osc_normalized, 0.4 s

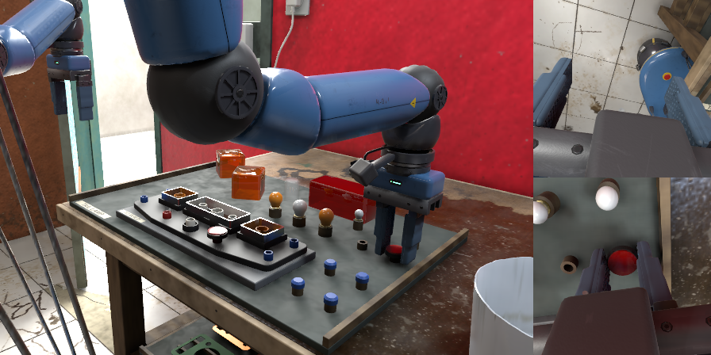R 465 -300 29, 0 0 -100, -9 -100 0, 30. L 406 444 145, 0 0 -100, 0 -100 0, 94. Base. Camera -122 -510 320, 76 58 -30, 61 -79 3

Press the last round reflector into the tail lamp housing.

[0.001, 0.000, 0.011, 0.000, 0.000, 0.000, 1.00, 0.000, 0.000, 0.000, 0.000, 0.000, 0.000, -1.00, 0.000, 0.000, 0.000]
